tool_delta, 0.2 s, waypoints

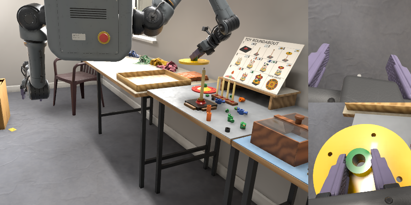R 233 237 1501, -54 68 50, 68 0 73, 37. L -734 546 1608, -12 97 20, 99 11 7, 94. Base. Camera 1300, 1 32 95, 100 -4 0

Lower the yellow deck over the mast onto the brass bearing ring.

R451490447514505488463 L500500500 B500500500
